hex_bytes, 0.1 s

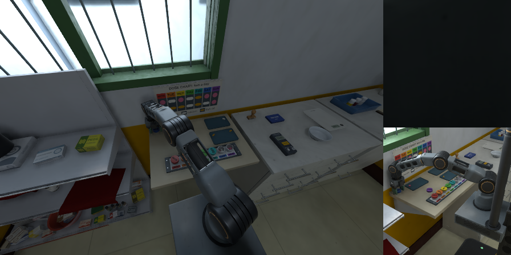R -241 635 587, 1 100 0, 97 -1 24, 55. Base. Camera 649, 0 72 69, 100 0 0

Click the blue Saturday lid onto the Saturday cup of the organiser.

800800800800800800D74800800800
